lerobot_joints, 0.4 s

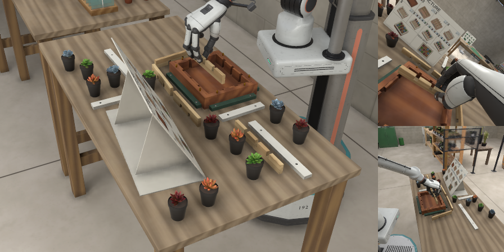R joints -34 -6 130 -34 22 31, 497 272 107, 7 1 -100, 93 36 7, 5, tips 22 52 176, 34 78 178, 9 79 177, -14 60 79, -31 59 73. Torso joints 457. Base. Camera 749 1746 914, -11 -79 -60, -99 13 1
{"j1.pos": -33.6, "j2.pos": -6.5, "j3.pos": 129.9, "j4.pos": -34.0, "j5.pos": 21.5, "j6.pos": 30.9, "grip.pos": 4, "thumb_x.pos": 21.5, "thumb_y.pos": 51.6, "thumb_z.pos": 175.6, "index_x.pos": 33.9, "index_y.pos": 78.1, "index_z.pos": 177.7, "middle_x.pos": 8.8, "middle_y.pos": 78.5, "middle_z.pos": 177.4, "ring_x.pos": -14.1, "ring_y.pos": 60.1, "ring_z.pos": 79.4, "little_x.pos": -31.3, "little_y.pos": 59.2, "little_z.pos": 72.5, "t1.pos": 456.7, "forward.pos": 0.0, "left.pos": 0.0, "turn_left.pos": 0.0}

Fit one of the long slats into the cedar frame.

{"j1.pos": -33.4, "j2.pos": -6.0, "j3.pos": 130.5, "j4.pos": -34.4, "j5.pos": 20.2, "j6.pos": 32.4, "grip.pos": 0, "thumb_x.pos": 26.4, "thumb_y.pos": 88.2, "thumb_z.pos": 159.8, "index_x.pos": 29.6, "index_y.pos": 59.7, "index_z.pos": 169.4, "middle_x.pos": 7.1, "middle_y.pos": 60.8, "middle_z.pos": 167.8, "ring_x.pos": -14.2, "ring_y.pos": 60.5, "ring_z.pos": 79.0, "little_x.pos": -30.3, "little_y.pos": 59.2, "little_z.pos": 73.1, "t1.pos": 456.8, "forward.pos": 0.0, "left.pos": 0.0, "turn_left.pos": 0.0}
